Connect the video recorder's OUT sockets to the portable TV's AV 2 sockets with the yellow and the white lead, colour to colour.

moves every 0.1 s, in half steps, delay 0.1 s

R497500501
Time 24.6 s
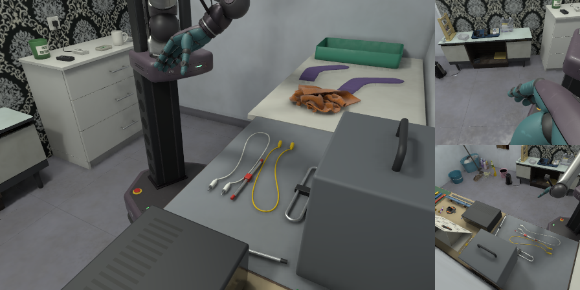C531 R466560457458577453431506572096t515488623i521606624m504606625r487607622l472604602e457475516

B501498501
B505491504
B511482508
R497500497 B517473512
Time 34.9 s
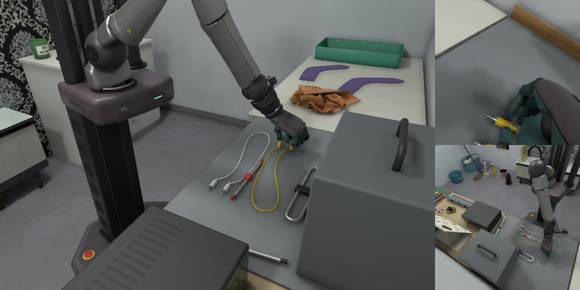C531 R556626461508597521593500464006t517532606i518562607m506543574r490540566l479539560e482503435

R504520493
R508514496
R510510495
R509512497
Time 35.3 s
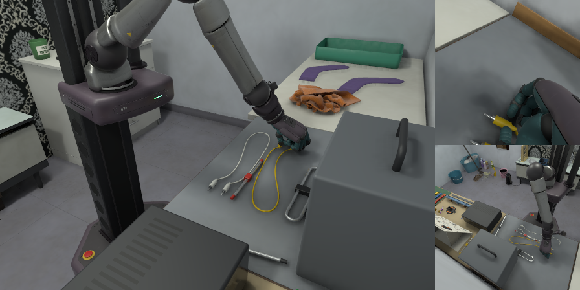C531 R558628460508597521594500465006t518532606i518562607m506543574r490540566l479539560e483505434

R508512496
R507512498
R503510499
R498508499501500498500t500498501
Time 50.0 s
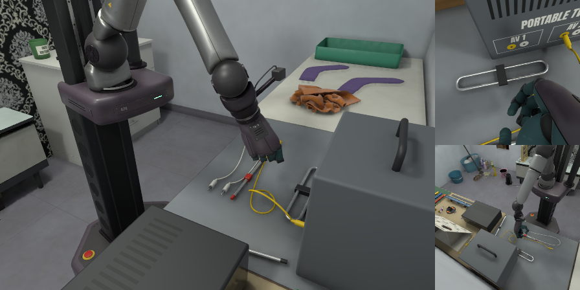C531 R532604422518577561549547427009t517530606i518565608m506544574r490540566l479539559e466482447

R520514588468460488500
R520514588469462486500
R519516586471462487500
R517516581472464489500
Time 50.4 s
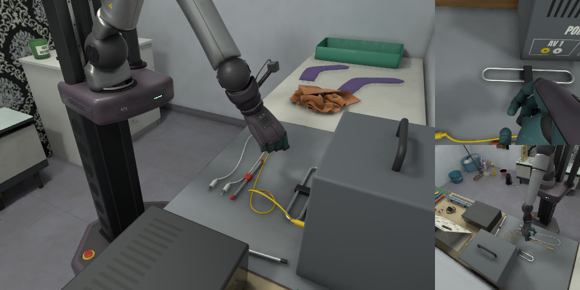C531 R535607436512585551567531432009t517530606i518565608m506544574r490540566l479539559e464481445

R516518583472464489500
R517520587470462488500
R521524595471462487500
R527528601469460484500
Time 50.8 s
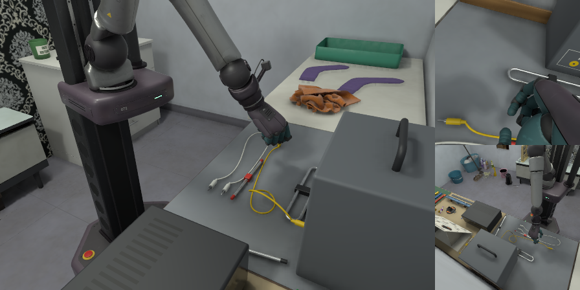C531 R538611448507592539580518443009t517530606i518565608m506544574r490540566l479539559e462488430

R526534603471462485500
R524540596475466486500
R519536579480474490500
R513528559485482493500
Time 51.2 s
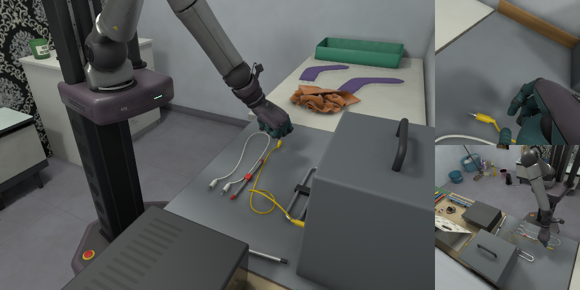C531 R542617463507596525591504459009t517530606i518565608m506544574r490540566l479539559e470497426

R507516538
R500508519497494497500
hold
hold
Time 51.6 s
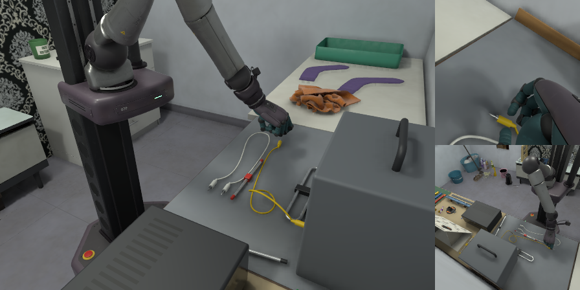C531 R544620468508597521593500465009t517530606i518565608m506544574r490540566l479539559e474500427

hold
hold
R501504496t500502500i500498500
R505512491
R512524481500498500500t501505498i501495498m500500498r500500498l500501499
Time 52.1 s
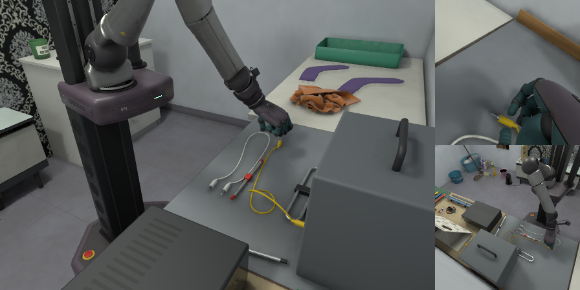C531 R544620468508597521594500465008t517531606i518564608m506544574r490540566l479539559e474501427

R516534476t500501499i500498499m499500500r500500499l500501500
R514538475t501505498i501495498m500500498r500500498l500501499
R510536482t500499501i500499501m500500501r500500501l500500501
R507530490t500498502i500502502
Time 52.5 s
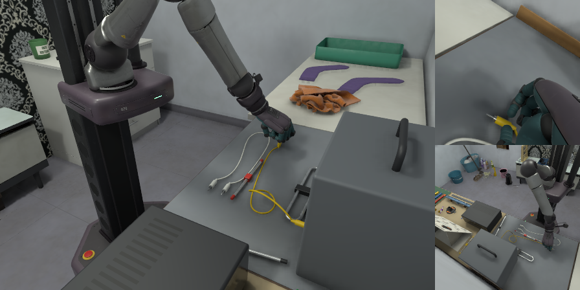C531 R546625465507597521594500466002t518535605i518559606m506543572r490540564l479540558e476506424

R508522494m500500502
R510516495
R510512495t500499500
R510508495
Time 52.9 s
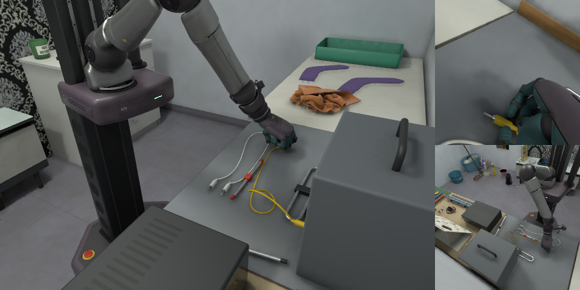C531 R548629464508597521594500466006t518532607i518562608m506543574r490540566l479539559e478509423

R508506496
hold
hold
R500500500i499500500
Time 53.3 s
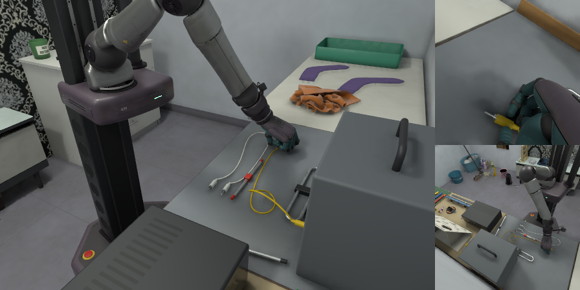C531 R549630463508597521594500466006t518532606i518562608m506543574r490540566l479539559e479510423

Rt500505500i500495500
hold
Ri501495500
Rt500499499i500499499
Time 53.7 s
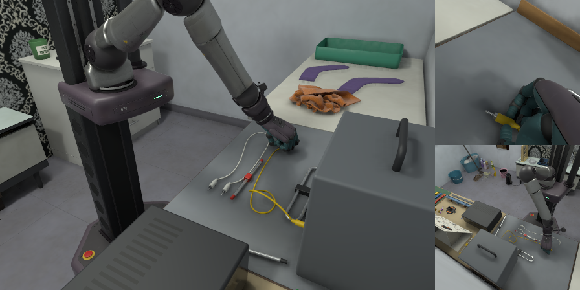C531 R550630463508597521594500466001t518535607i518559608m506543574r490540566l479539559e479510423

Rt500503497i501495497m500500498r500500498l500500499
Rt501508496i502492495m500500497r500500497l501500497
Rt501509495i502491495m500500497
Rt501508497i501492497m500500497r500500497l501501497
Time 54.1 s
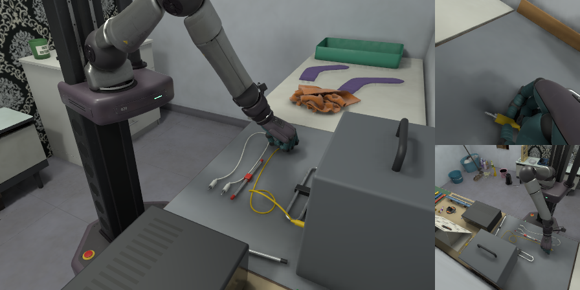C531 R549630463508597521594500466000t518536605i519557607m506543571r490540563l479539557e479510423

Rt501504499i500495499m500500497r500500497
Rt501503499i500496499m500500497l500500498
R498500499m500500497r500500497l500500498
Rm500500497l500500498
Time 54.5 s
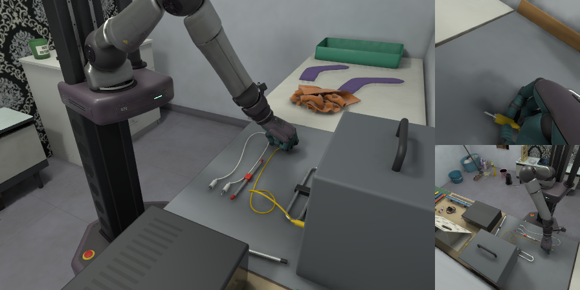C531 R549630463508597521594500466000t518535606i519557608m506543568r490540560l479540554e479510423

Rm500500497r500501497l500501498
R498494499t501506497i501495497m500500497l500501498
R498482499t501507497i501494497m500501498
R494460494500502500500t501506497i501495497m500501498r499501499l500501499
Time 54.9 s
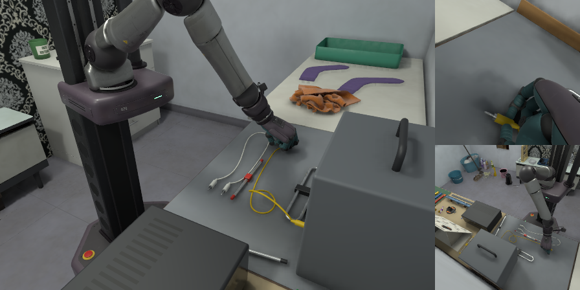C531 R550630463508597521594500466000t518535606i519557607m506544564r490541557l479541552e479510423

R491434482500506500500t500504498i500497498l500501499
R482416459500514500500m500501499r500501499e447418521
R469410425500524500500r500502499e429410518
R458414399502532501500i501496498e418412514
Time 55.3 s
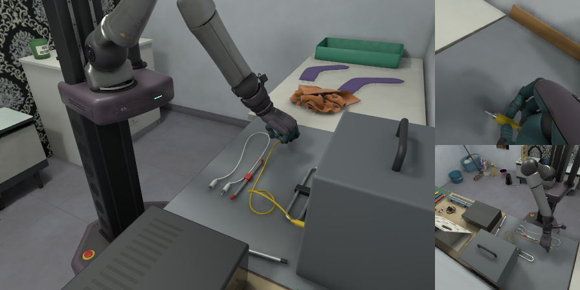C531 R548619458509597521592500460001t518535605i518557607m506545563r490542556l478542551e472499426

R447420383502538501500e414416515
R438432376504540501500e414426513
R431442371504540501500e417436512
R423454371503540503500e420448506
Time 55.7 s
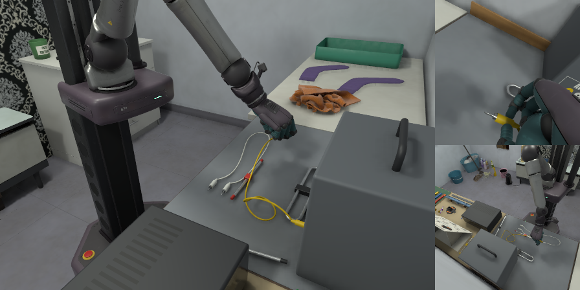C531 R539608439513597520582501442001t518535605i519557607m506545563r490543556l478542551e458487428

R417464369501540503500e424458503
R412474372501538503500e427466498
R408482373502538501500e432474495
R406486374502536501500e435480494
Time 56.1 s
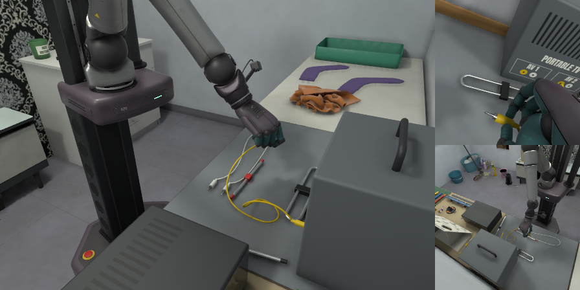C531 R526603419516597518568503427001t518535605i519557607m506545563r490543556l478542551e446481428

R400490378502536501500
R392494384502538501500
R382496394502538501500
R373500405502540501500
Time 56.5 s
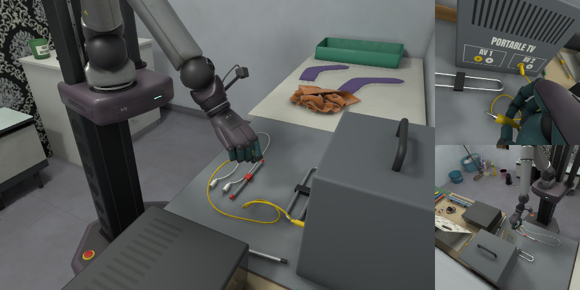C531 R510602401519597516552504415001t518535605i519557607m506545563r490543556l478542551e436478427

R365502422501540503500
R357506440501540503500e423490499
R350508457501540503500
R345510472502538501500
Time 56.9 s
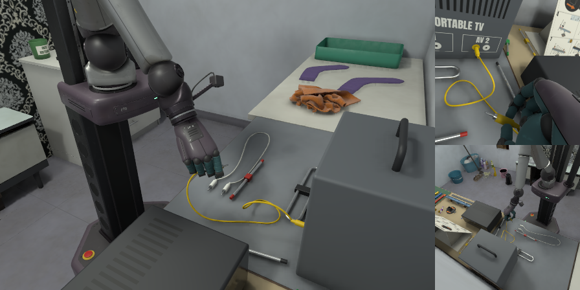C531 R489603390522597513532505406001t518535605i519557607m506545563r490543556l478542551e424476427

R343514486502538501500
R344516489502538501500
R345520485504538501500
R353526468504538501500
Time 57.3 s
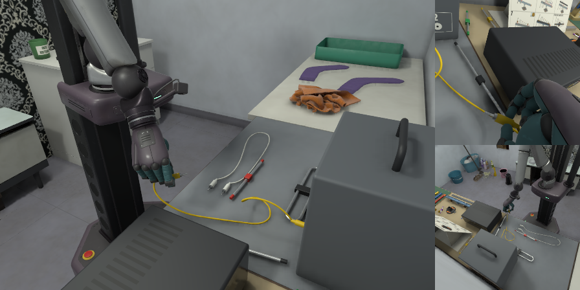C531 R465605387524597509513506401001t518535605i519557607m506545563r490543556l478542551e411476428

R361534448504538501500e428522482
R381538431501538503500t501503499e441532467
R404540417501534503500e459536458
R428534423501528503500e477534459
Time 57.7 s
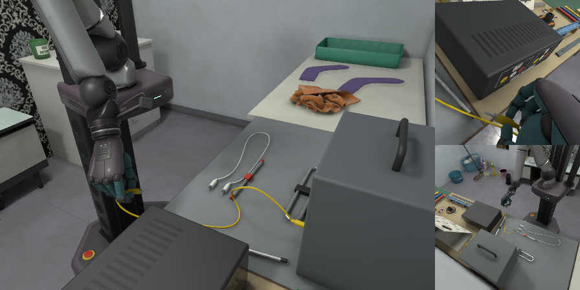C531 R446610378525597506493508401001t518535606i519557607m506545563r490543556l478542551e401480424

R452528439502520501500e489526467
R470518461
R483508480
hold
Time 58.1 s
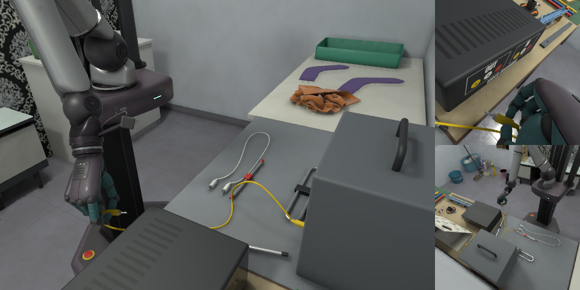C531 R439614370525597505484509402001t518535606i519557607m506545563r490543556l478542551e399483420

R497500497497502501500
hold
hold
hold
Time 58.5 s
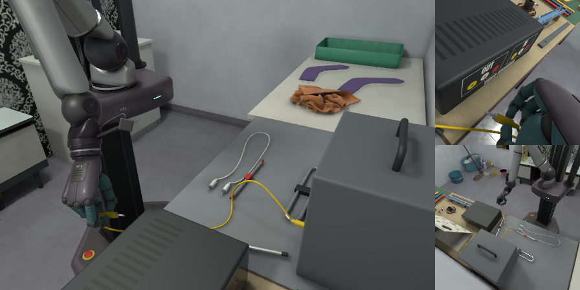C531 R439614369525597504483508402001t518535606i519557607m506545563r490543556l478542551e399483420

hold
hold
hold
R501498504
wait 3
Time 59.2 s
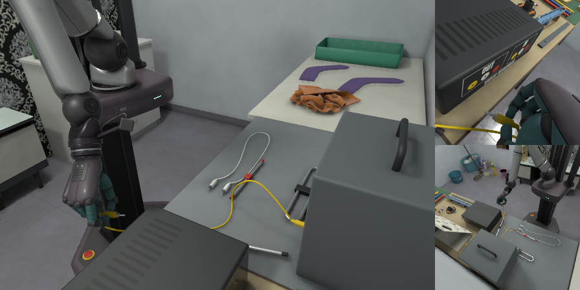C531 R439614370525597504483508402001t518535606i519557607m506545563r490543556l478542551e399483420

hold
R500500500500502500500
R503502499502506501500
R503506497502514501500
R504508493502522501500
R505510491502530501500
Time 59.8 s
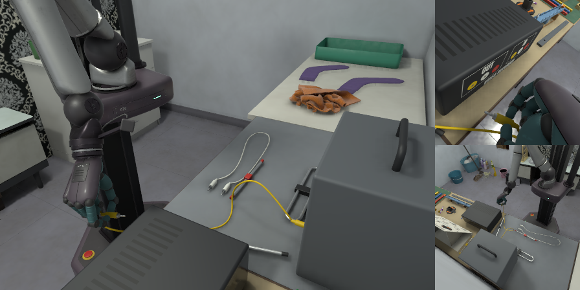C531 R440615369525597504479509403001t518535606i519557607m506545563r490543556l478542551e402483419

R506512489502534501500
R507514490502536501500
R508514488502536501500
R512514487501534503500
